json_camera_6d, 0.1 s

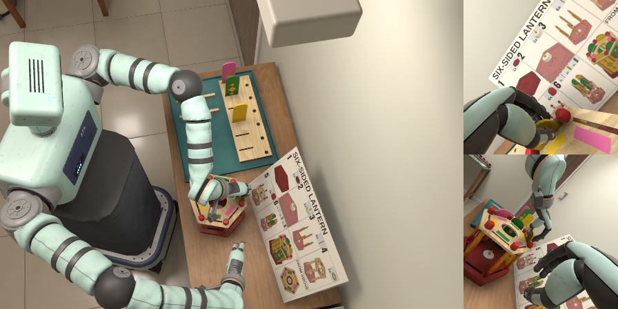R 11 297 1221, 3 7 100, 29 -95 6, 25, tips 13 21 104, 18 58 105, 3 59 105. L 24 129 1322, 5 27 96, -95 31 -4, 12, tips 12 -27 105, 20 -51 105, 6 -52 105. Base. Camera 1439, 2 -39 -92
{"right": {"position": [0.011, 0.297, 1.221], "rotation": [-0.956, -0.287, 0.054, 0.290, -0.955, 0.061], "gripper": 0.025, "thumb": [0.013, 0.021, 0.104], "index": [0.018, 0.058, 0.105], "middle": [0.003, 0.059, 0.105]}, "left": {"position": [0.024, 0.129, 1.322], "rotation": [0.310, 0.910, -0.275, -0.949, 0.311, -0.040], "gripper": 0.012, "thumb": [0.012, -0.027, 0.105], "index": [0.020, -0.051, 0.105], "middle": [0.006, -0.052, 0.105]}, "base": [0.000, 0.000, 0.000]}

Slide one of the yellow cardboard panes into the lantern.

{"right": {"position": [0.011, 0.297, 1.221], "rotation": [-0.956, -0.288, 0.054, 0.291, -0.955, 0.062], "gripper": 0.025, "thumb": [0.013, 0.021, 0.104], "index": [0.018, 0.058, 0.105], "middle": [0.004, 0.059, 0.105]}, "left": {"position": [0.021, 0.123, 1.320], "rotation": [0.322, 0.889, -0.324, -0.946, 0.314, -0.079], "gripper": 0.010, "thumb": [0.012, -0.029, 0.105], "index": [0.020, -0.050, 0.105], "middle": [0.006, -0.051, 0.105]}, "base": [0.000, 0.000, 0.000]}
